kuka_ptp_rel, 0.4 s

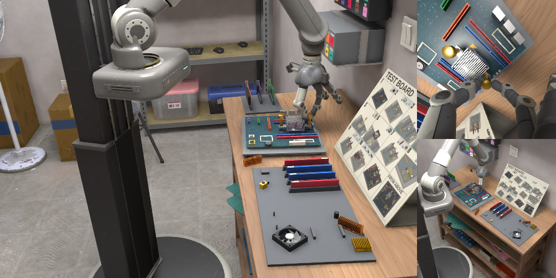R joints -38 47 -6 100 -1 39 -42, 527 301 93, 0 0 -100, 53 85 0, 19, tips 0 -23 176, 30 124 158, 0 20 178, -30 124 158. Torso joints 879. Base. Camera 713 -1104 717, -33 83 -46, 94 34 -7

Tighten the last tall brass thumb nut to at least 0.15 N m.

PTP_REL {A1 -0.03, A2 -0.04, A3 -0.01, A4 0.06, A5 0.01, A6 -0.04, A7 0.03}
GRIP(1.2)
SET_thumb({thumb_x 0.0, thumb_y 25.5, thumb_z -12.0})
SET_index({index_x 0.0, index_y -6.0, index_z 5.4})
SET_middle({middle_x 0.0, middle_y -35.2, middle_z -21.1})
SET_ring({ring_x 0.0, ring_y -6.2, ring_z 4.6})
